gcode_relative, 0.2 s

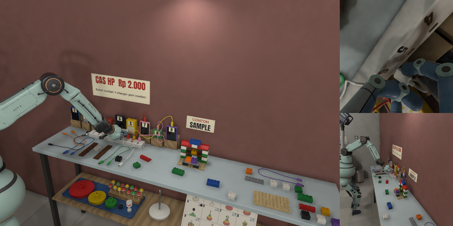R 531 -450 39, 72 -20 -66, 67 0 74, 25, tips 0 27 100, 16 7 134, -14 8 131. Base. Camera -825 -953 829, 91 13 -39, 15 -99 4

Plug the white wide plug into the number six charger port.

G91 G1 X-0.1 Y0.8 Z0.1 A0.6 B2.4 C0.0 S23.5
M100 (thumb) 0.0 -37.3 22.3
M100 (index) 6.1 3.8 1.5
M100 (middle) -7.9 4.1 4.5
